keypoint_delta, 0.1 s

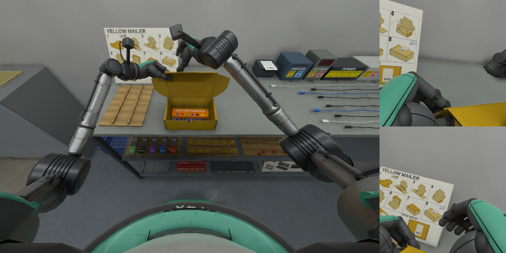R -39 237 478, -51 79 35, 1 -40 92, 52, tips 16 16 123, 21 83 126, 4 83 125, -12 83 121, -27 86 110. L -88 316 501, 82 57 0, -1 1 -100, 0, tips 17 -38 125, 24 -49 125, 5 -52 124, -12 -52 122, -27 -50 109. Base. Head 0 50. Camera 1360, 0 80 60, 100 0 0

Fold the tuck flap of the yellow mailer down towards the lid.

R500521504500505483499497508t498487500i500500500r500500500l500499500 L501505503500500500500500500t502469485i496512495m500504498r501504498l500502500 B500500500 E501500
